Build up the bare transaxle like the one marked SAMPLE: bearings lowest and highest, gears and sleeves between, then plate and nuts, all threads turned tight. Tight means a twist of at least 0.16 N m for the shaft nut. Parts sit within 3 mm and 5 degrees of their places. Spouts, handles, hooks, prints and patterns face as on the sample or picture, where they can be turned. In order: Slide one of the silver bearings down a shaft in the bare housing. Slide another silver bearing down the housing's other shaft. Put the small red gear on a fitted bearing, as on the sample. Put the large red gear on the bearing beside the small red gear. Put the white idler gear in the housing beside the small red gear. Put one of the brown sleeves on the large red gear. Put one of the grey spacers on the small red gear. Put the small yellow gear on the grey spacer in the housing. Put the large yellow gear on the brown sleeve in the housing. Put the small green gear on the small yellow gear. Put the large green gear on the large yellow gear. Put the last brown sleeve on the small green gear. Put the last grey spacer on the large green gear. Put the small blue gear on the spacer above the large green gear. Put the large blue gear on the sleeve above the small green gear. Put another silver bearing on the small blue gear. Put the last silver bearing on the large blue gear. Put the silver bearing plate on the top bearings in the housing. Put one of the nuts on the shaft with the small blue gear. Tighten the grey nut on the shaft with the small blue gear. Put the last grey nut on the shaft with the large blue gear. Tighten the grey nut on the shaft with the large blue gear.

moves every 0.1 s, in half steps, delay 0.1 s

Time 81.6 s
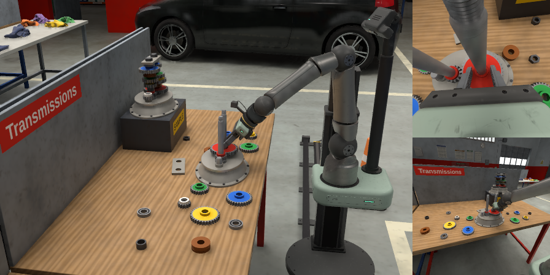C524 R517698679434574512518500598042e631616699

R539474433501502498506
R517486412
R494500403500502500500
R474504401500502500500
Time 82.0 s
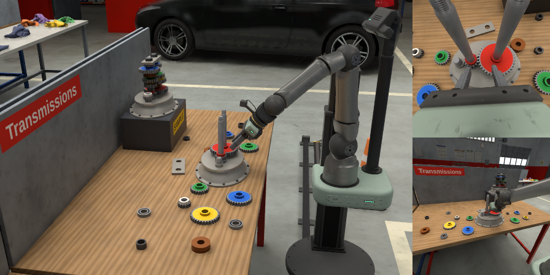C524 R523694663434574513519500598048e635616698

R464502403500502500500e423514471
R456504407e415520470
R448504413
R442506414499502502500
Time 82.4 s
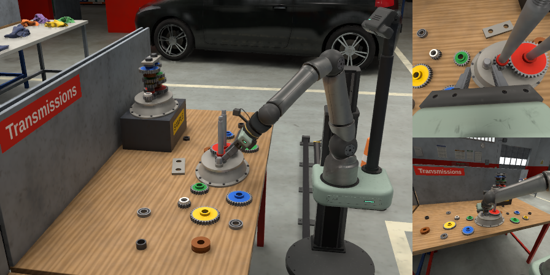C524 R515695642435574514521499598048e619619691

R438510418
R434512423
R430514425500500500500
R430512425
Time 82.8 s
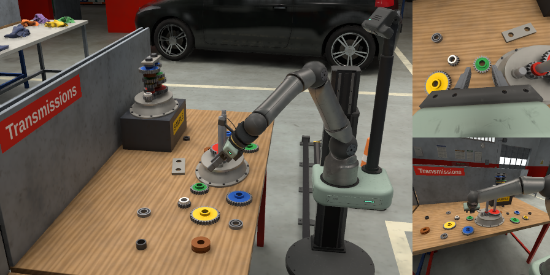C524 R501697624435574515522500597048e601628681

R433512424
R433516427499502502500e434574441
R435524431e437582441
R450534454
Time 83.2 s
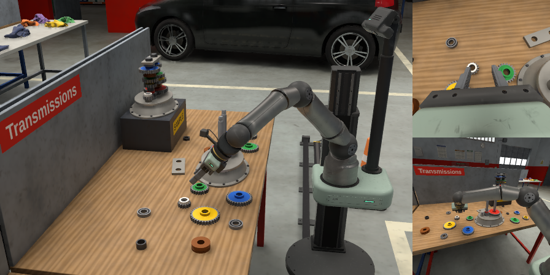C524 R486701608436575516524500597048e585643667

R468538476
R484524491
hold
R499500502
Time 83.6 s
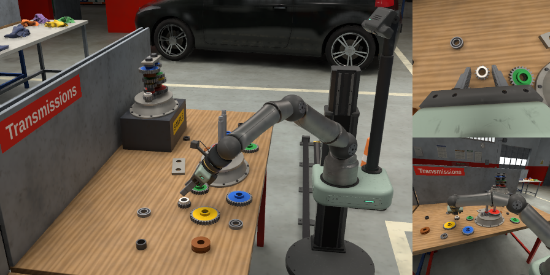C524 R480707603435574516524500597048e578654660

hold
hold
hold
R496514502
R490530502
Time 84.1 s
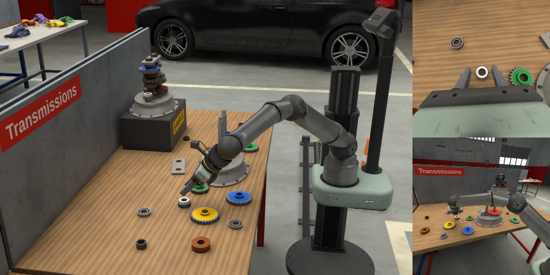C524 R479707603435574516523500597048e578653660

R489536504
R492532501
R494528500
R498524499
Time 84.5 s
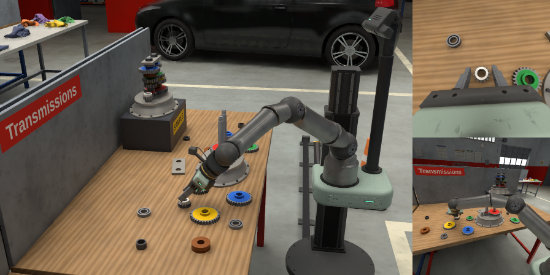C524 R477714603435574516524500597048e577656659

R502512501
hold
hold
R500500500500500500460
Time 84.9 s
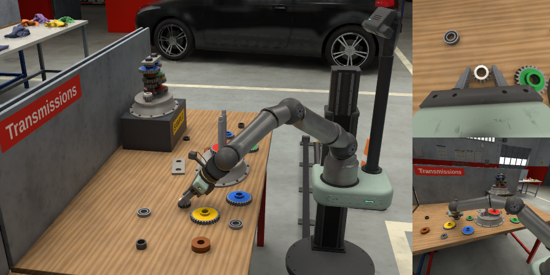C524 R477717603435574516523500597048e576656659

R500500500500500500460
R500500500500500500461
hold
R500496500
R500478500
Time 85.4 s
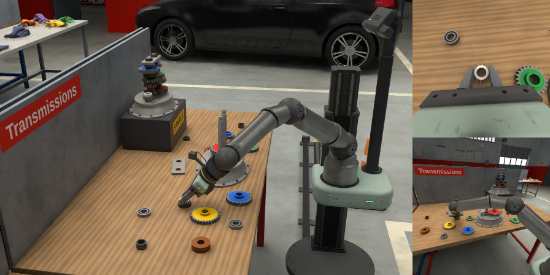C524 R477717603435574516523500597034e576656659

R503456505500504500500
R516442524500514500500
R529442543500522500500
R538450557502528501500e523462522
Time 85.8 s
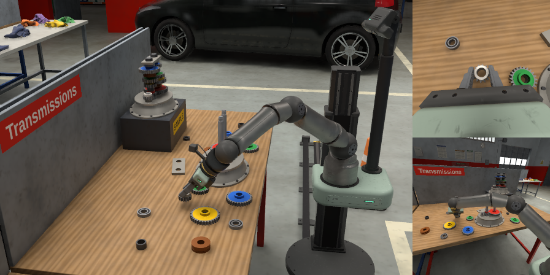C524 R479710606436575519528500596034e578654660

R543464563502532501500
R544468569500534500500
R548464570500534500500
R549464569501536498500
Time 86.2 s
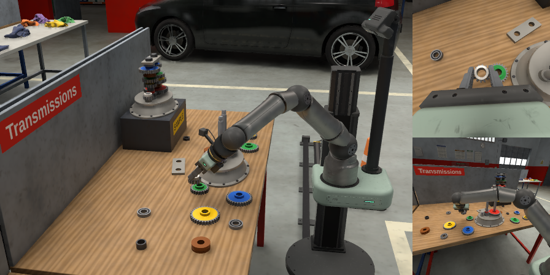C524 R488700619441574533549500587034e584645665

R551464567501536498500
R549468569500534500500
R548470570500534500500
R547476572500534500500
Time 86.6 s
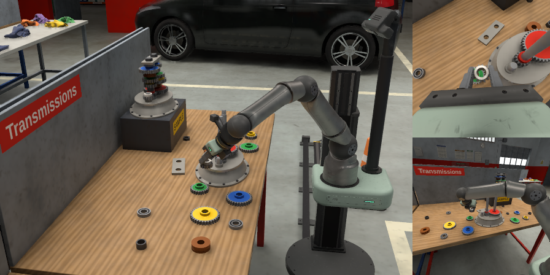C524 R498693635452574547570500571034e591637670

R544482569501532498500e519476530
R536496557501526498500
R523512541500518500500
R513512522500510500500
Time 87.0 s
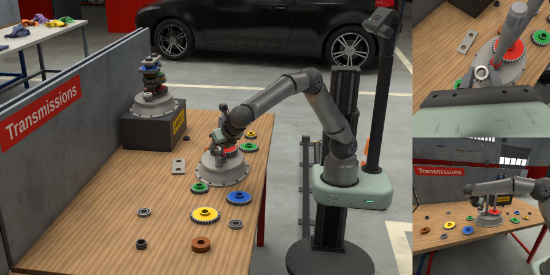C524 R508689650464574557585500553034e596632675

R503506508
hold
hold
hold
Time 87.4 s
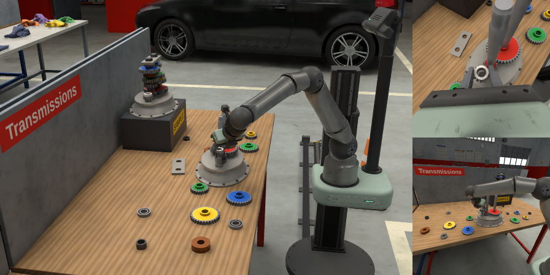C524 R509691652467574558587500549034e596631676

R500512497
R500526497
R501530498
R500526500
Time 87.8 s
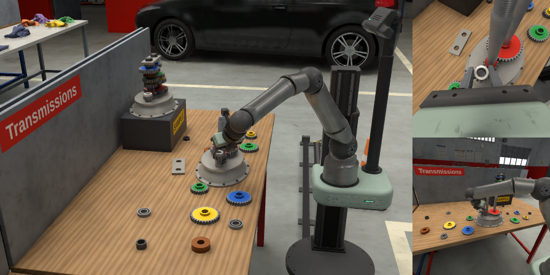C524 R509695652467574559587500549034e596632676

R500524500
R500520500500500500510
R500512500500500500508
hold
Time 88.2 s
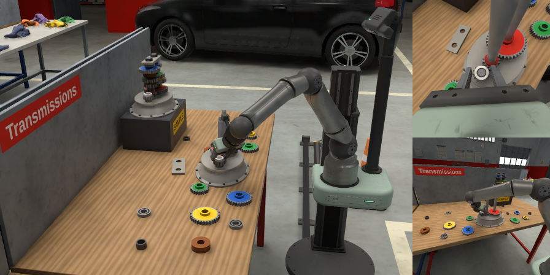C524 R509700652467574559587500549044e595632675

hold
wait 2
R510488482
R520474459500498500500
R519468432500488500500
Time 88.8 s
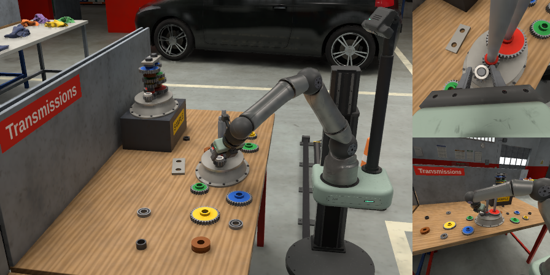C524 R510699651467574558587500549042e595632674

R511472417502478501530
R500484413503470503500e498510477
R491496418503466503500
R484502423502464501500
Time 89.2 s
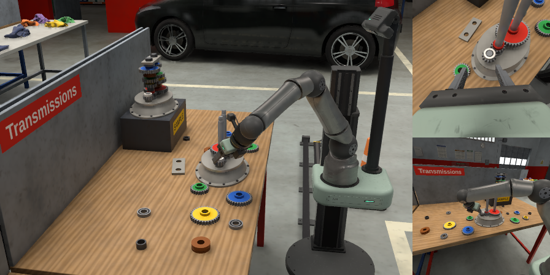C524 R513693634458573554579500562072e596634669

R487504420502462501500
R484504420500464503500
R484504418500464503500
R482504416502464504500
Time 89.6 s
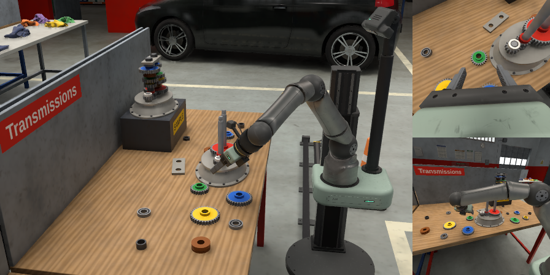C524 R510694616444572541559500581072e596636664

R483504415502464504500e487522478
R485506413500464503500
R483508415500464503500
R485508413500464503500
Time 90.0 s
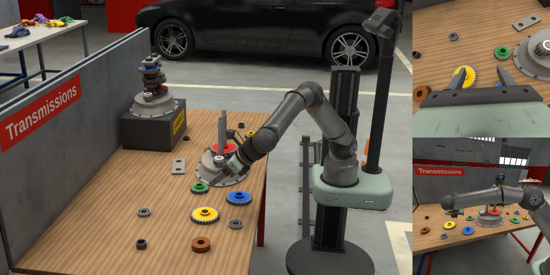C524 R506695597433570524534500594072e593641659

R485510413500464503500
R483510415500464503500
R486510415500462503500
R485510416499462504500
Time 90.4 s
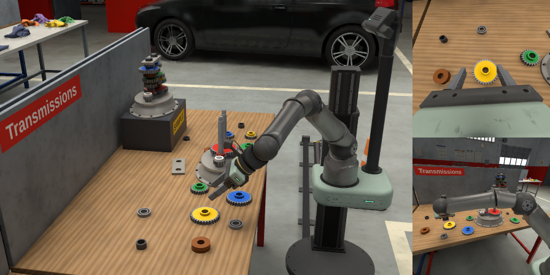C524 R503697578428569506507499600072e590648652

R485510419497464503500e477536483
R487512420497464503500e474540481
R485514422499464504500e479544479
R488520421499464504500
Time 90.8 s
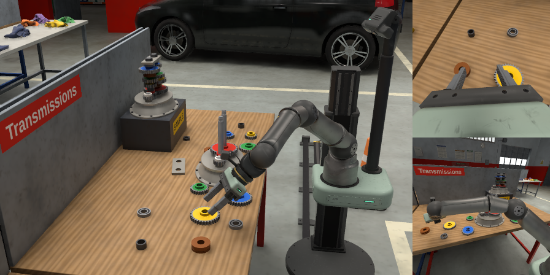C524 R499699559428567485479500598072e586656648

R484530426499466502500
R484538444499474502500
R486542467499486502500
R492528485499494502500
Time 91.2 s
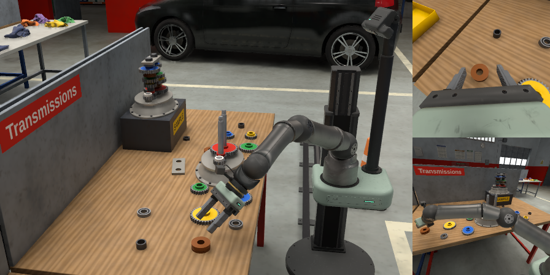C524 R497706544432566467456499590072e582668641

R497512495
hold
hold
R500500500
hold
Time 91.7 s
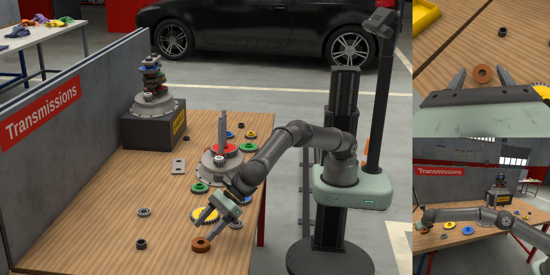C524 R495709542433565465454500589072e581671640

hold
R496514499
R490530497
R490536494
R491534495
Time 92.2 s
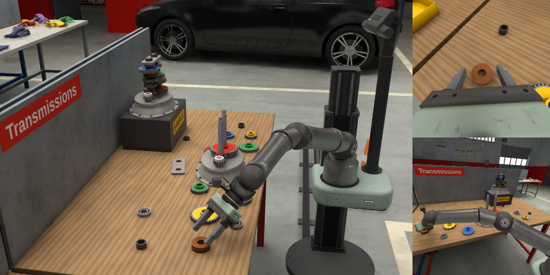C524 R494714541433565465454500589072e580673640

R494530498
R498522499
hold
R500504500
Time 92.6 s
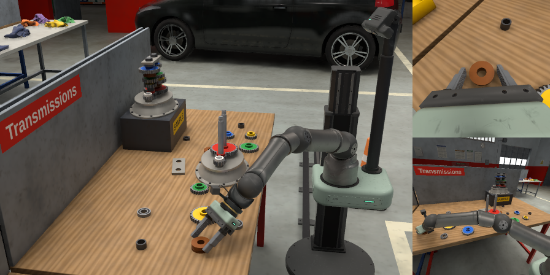C524 R493719541433565465454500589072e580676638

hold
R500500500500500500460
R500500500500500500460
R500500500500500500460
R500500500500500500490
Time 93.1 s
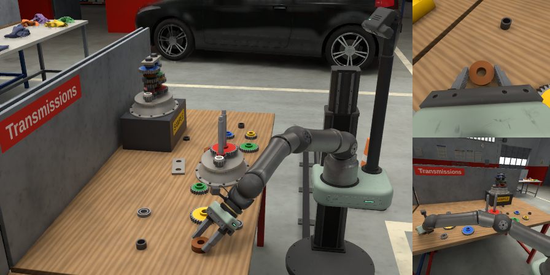C524 R493719541433565465454500589057e580676638

R500486503500500500490
R502462507500500500490
R505436525500504500500
R510422553499508502500
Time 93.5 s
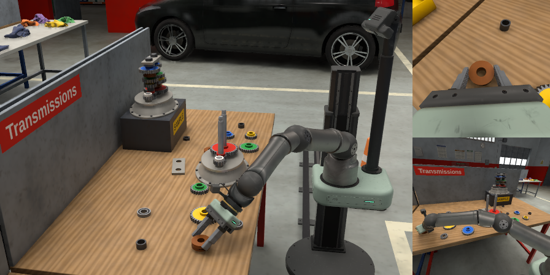C524 R493716541433566466454499589058e580675639

R510424577499510502500e505402570
R513434590500510500500
R514444594500512500500
R517444597500514500500
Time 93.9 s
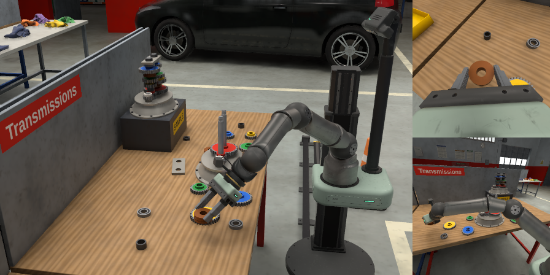C524 R495701557430565470460500592058e582655652

R516446598500514500500
R515448597500514500500
R515446597500514500500e537446561
R515446597501514498500e539450562
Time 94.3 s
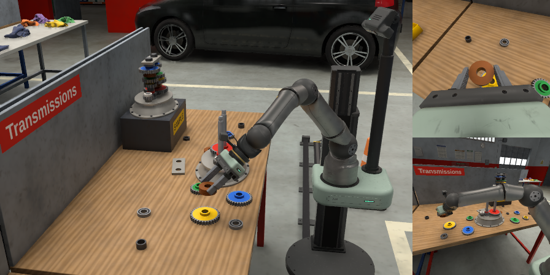C524 R499689578427564477470500595058e591638667

R515446597501514498500e544454556
R516444595500516500500
R515444597500516500500
R515444597500514500500
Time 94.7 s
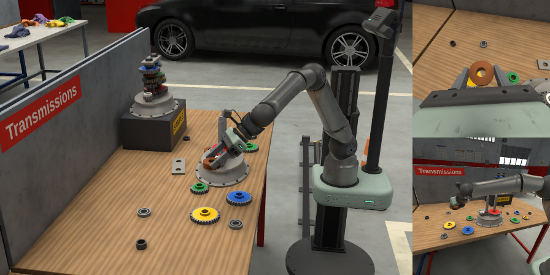C524 R502677600425565485481500598058e601628680

R513446598500514500500
R515446597500514500500
R515450597500514500500
R516452598500516500500
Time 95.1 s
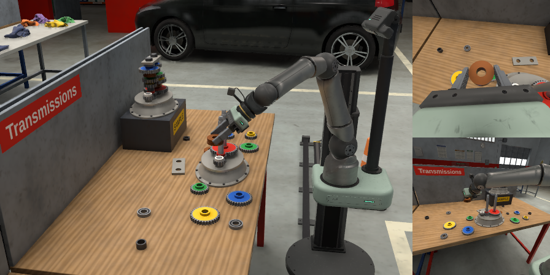C524 R505665622424565493491500600058e614621689

R516456601500516500500
R515462602500514500500
R515468605500514500500
R517474607500514500500
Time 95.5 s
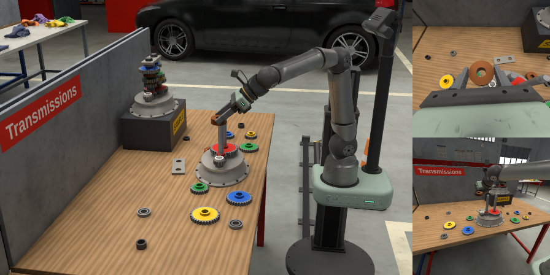C524 R508656644424565502503500600058e627617696

R518482608501514498500
R517492609501514498500
R515504597500512500500
R512516576500510500500
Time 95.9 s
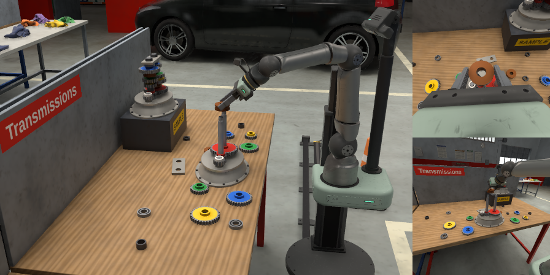C524 R512652668425565510513500599058e639616699

R508518546501508498500
R503510518
R500504503
hold
